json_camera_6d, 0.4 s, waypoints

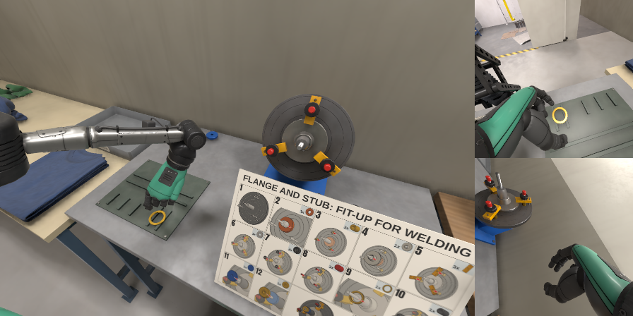R 509 2 343, 35 9 93, -43 -87 24, 30, tips 15 24 124, 24 69 125, 6 69 125, -10 40 66, -21 39 59. L -226 105 584, -35 47 81, 34 -74 57, 44, tips 15 -6 124, 15 -87 125, 6 -43 74, -10 -40 66, -22 -39 60. Base. Head 14 40. Camera 566, -1 -75 -66
{"right": {"position": [0.509, 0.002, 0.343], "rotation": [-0.835, 0.483, 0.264, -0.429, -0.871, 0.238], "gripper": 0.030, "thumb": [0.015, 0.024, 0.124], "index": [0.024, 0.069, 0.125], "middle": [0.006, 0.069, 0.125], "ring": [-0.010, 0.040, 0.066], "little": [-0.021, 0.039, 0.059]}, "left": {"position": [-0.226, 0.105, 0.584], "rotation": [-0.872, -0.479, -0.100, 0.343, -0.744, 0.574], "gripper": 0.044, "thumb": [0.015, -0.006, 0.124], "index": [0.015, -0.087, 0.125], "middle": [0.006, -0.043, 0.074], "ring": [-0.010, -0.040, 0.066], "little": [-0.022, -0.039, 0.060]}, "base": [0.000, 0.000, 0.000], "head": [0.248, 0.696]}

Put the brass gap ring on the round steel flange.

{"right": {"position": [0.510, 0.002, 0.343], "rotation": [-0.835, 0.483, 0.263, -0.429, -0.871, 0.238], "gripper": 0.030, "thumb": [0.015, 0.024, 0.124], "index": [0.024, 0.069, 0.125], "middle": [0.006, 0.069, 0.125], "ring": [-0.010, 0.040, 0.066], "little": [-0.021, 0.039, 0.060]}, "left": {"position": [-0.246, 0.167, 0.619], "rotation": [-0.758, -0.647, -0.079, 0.432, -0.590, 0.682], "gripper": 0.044, "thumb": [0.015, -0.006, 0.124], "index": [0.015, -0.088, 0.125], "middle": [0.006, -0.044, 0.074], "ring": [-0.010, -0.040, 0.067], "little": [-0.021, -0.040, 0.060]}, "base": [0.000, 0.000, 0.000], "head": [0.247, 0.696]}
